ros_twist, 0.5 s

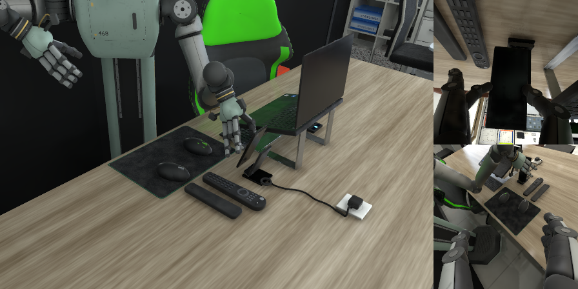R 503 -83 350, -13 73 -67, 99 8 -10, 126, tips 0 -75 145, 23 74 147, 0 74 147, -23 74 147. L 583 433 140, 43 45 -78, -74 68 -2, 52, tips 0 39 145, 23 -83 144, 0 -31 146, -23 -84 143. Camera 1619 199 793, -84 11 -54, 9 99 6

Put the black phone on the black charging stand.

right_twist: {linear: {x: 0.000, y: 0.000, z: 0.000}, angular: {x: 0.00, y: 0.00, z: 0.00}}
right_gripper: {position: 0.126}
right_thumb: {thumb_x: 0.000, thumb_y: 0.000, thumb_z: 0.000}
right_index: {index_x: 0.000, index_y: 0.000, index_z: 0.000}
right_middle: {middle_x: 0.000, middle_y: 0.000, middle_z: 0.000}
right_ring: {ring_x: 0.000, ring_y: 0.000, ring_z: 0.000}
left_twist: {linear: {x: -0.003, y: 0.046, z: -0.015}, angular: {x: 0.02, y: 0.00, z: 0.00}}
left_gripper: {position: 0.037}
left_thumb: {thumb_x: 0.000, thumb_y: 0.000, thumb_z: 0.000}
left_index: {index_x: 0.000, index_y: 0.000, index_z: 0.000}
left_middle: {middle_x: 0.000, middle_y: 0.000, middle_z: 0.000}
left_ring: {ring_x: 0.000, ring_y: 0.000, ring_z: 0.000}
